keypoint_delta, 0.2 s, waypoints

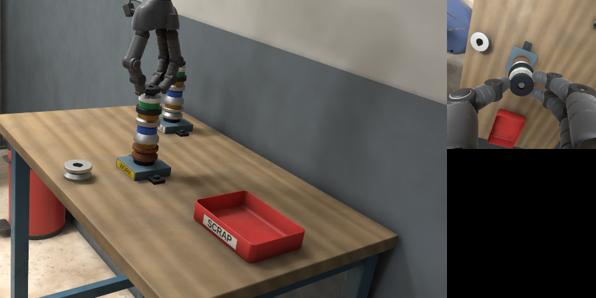R -115 294 1132, 1 100 0, 59 0 81, 34, tips 0 -29 177, 15 26 178, -15 27 178. Camera 497, 5 35 94, 99 -14 0

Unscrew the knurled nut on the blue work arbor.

R502500500521500509476500491t500514495i500492497m500492497
